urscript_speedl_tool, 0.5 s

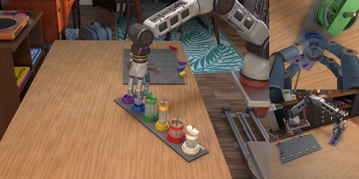R 26 690 1219, -1 100 0, -44 0 -90, 16, tips 19 -16 146, 18 16 146, -18 16 146, -18 -16 146. Base. Camera 772, 1 48 88, 100 -1 0

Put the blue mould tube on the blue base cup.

speedl(in_tool([0.000, 0.000, 0.010, 0.00, -0.01, 0.00]), a=5)
rq_move(253)
set_thumb([0.000, 0.000, 0.000])
set_index([0.000, 0.000, 0.000])
set_middle([0.000, 0.000, 0.000])
set_ring([0.000, 0.000, 0.000])
set_base([0.000, 0.000, 0.000])
